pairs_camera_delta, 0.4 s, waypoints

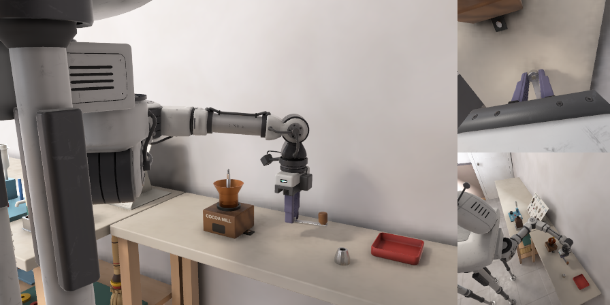R 159 160 1001, 1 98 22, 53 -19 83, 21. Base. Camera 425, -1 -98 -21

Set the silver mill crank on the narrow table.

position x=+1 y=+39 z=+9 rotation rx=+0.0 ry=+0.0 rz=-0.1 grip=-20 | base forward=+0 left=+0 turn_left=+0.0
